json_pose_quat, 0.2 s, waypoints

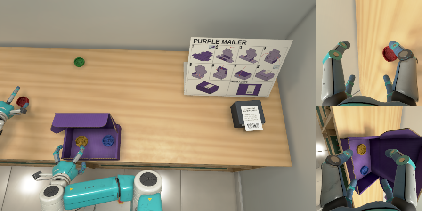R 377 43 971, 69 9 -72, 53 -74 41, 96, tips 0 -55 123, 54 0 123, 0 55 123, -55 0 124. L 633 371 918, 84 14 -53, -26 -75 -61, 112, tips 0 63 123, 62 0 124, 0 -63 123, -63 0 123. Base. Camera 279 -289 1845, 34 0 -94, 2 -100 1
{"right": {"position": [0.377, 0.043, 0.971], "rotation": [0.093, 0.859, 0.348, 0.363], "gripper": 0.096, "thumb": [0.000, -0.055, 0.123], "index": [0.054, 0.000, 0.123], "middle": [0.000, 0.055, 0.123], "ring": [-0.055, 0.000, 0.124]}, "left": {"position": [0.633, 0.371, 0.918], "rotation": [0.223, -0.832, 0.274, -0.429], "gripper": 0.112, "thumb": [0.000, 0.063, 0.123], "index": [0.062, 0.000, 0.124], "middle": [0.000, -0.063, 0.123], "ring": [-0.063, 0.000, 0.123]}, "base": [0.000, 0.000, 0.000]}

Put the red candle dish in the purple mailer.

{"right": {"gripper": 0.097, "index": [0.055, 0.000, 0.123], "middle": [0.000, 0.054, 0.123]}, "left": {"position": [0.653, 0.375, 0.891], "rotation": [0.223, -0.832, 0.274, -0.428], "gripper": 0.113, "index": [0.063, 0.000, 0.124]}}
